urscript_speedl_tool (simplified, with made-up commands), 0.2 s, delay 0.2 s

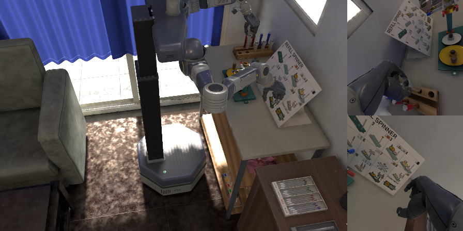R 465 1047 1025, 0 100 0, 99 0 17, 33, tips 15 14 124, 15 79 125, 7 44 74, -10 40 66, -22 40 59. L 465 1087 1623, 0 100 0, -74 0 67, 12, tips 15 -28 124, 15 -65 125, 7 -43 68, -10 -40 60, -21 -40 54. Base. Camera 2069, -1 75 66, 100 2 0

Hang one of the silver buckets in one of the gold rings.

right: speedl(in_tool([0.000, 0.000, 0.000, 0.00, 0.00, 0.00]), a=5)
right: rq_move(168)
right: set_thumb([0.000, 0.000, 0.000])
right: set_index([0.000, 0.000, 0.000])
right: set_middle([0.000, 0.000, 0.000])
right: set_ring([0.000, 0.000, 0.000])
right: set_little([0.000, 0.000, 0.000])
left: speedl(in_tool([0.225, 0.003, -0.068, 0.00, -0.03, 0.15]), a=5)
left: rq_move(255)
left: set_thumb([0.000, 0.000, 0.000])
left: set_index([0.000, 0.000, 0.000])
left: set_middle([0.000, 0.000, 0.000])
left: set_ring([0.000, 0.000, 0.000])
left: set_little([0.000, 0.000, 0.000])
set_base([0.000, 0.000, 0.00])
